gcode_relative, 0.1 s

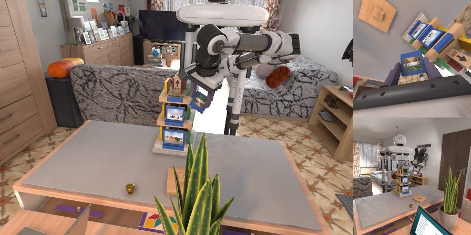R 626 -51 288, -37 -8 -93, -52 -81 28, 59. Base. Camera 1321 -32 568, -88 -13 -46, -16 99 3

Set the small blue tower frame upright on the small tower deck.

G91 G1 X-5.7 Y-14.3 Z10.8 A3.3 B1.7 C5.7 S48.7
